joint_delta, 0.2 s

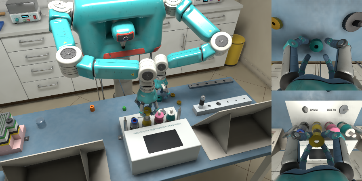R joints 77 13 -73 75 77 -87 31, 446 24 163, 1 0 -100, 71 70 1, 34, tips 0 -24 122, 24 0 122, 0 24 122, -24 0 122. L joints 56 42 -97 128 -132 76 60, 231 160 35, 0 0 -100, 71 -71 0, 59, tips 0 36 123, 36 0 123, 0 -36 123, -36 0 123. Torso joints 589. Base. Camera 1069 -171 838, -74 18 -65, 25 97 -2

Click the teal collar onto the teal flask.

R494494495491492508496485t500515493i477500489m500477489r523500489 L486491488476482485495501t500500500i500500500m500500500r500500500 B500500500
